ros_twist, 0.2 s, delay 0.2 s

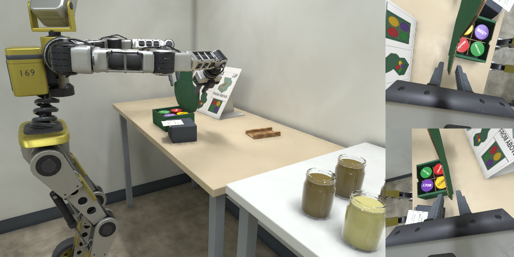R 611 -91 992, -1 67 -74, 100 1 0, 30. L 611 175 991, 0 -38 -93, -100 -1 0, 29. Base. Camera -40 -1206 1250, 46 83 -32, 88 -48 0

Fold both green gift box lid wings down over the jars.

right_twist: {linear: {x: 0.000, y: 0.005, z: -0.002}, angular: {x: 0.00, y: 0.00, z: 0.00}}
right_gripper: {position: 0.030}
left_twist: {linear: {x: -0.001, y: -0.005, z: -0.001}, angular: {x: 0.00, y: 0.00, z: 0.00}}
left_gripper: {position: 0.029}
cmd_vel: {linear: {x: 0.000, y: 0.000}, angular: {z: 0.00}}
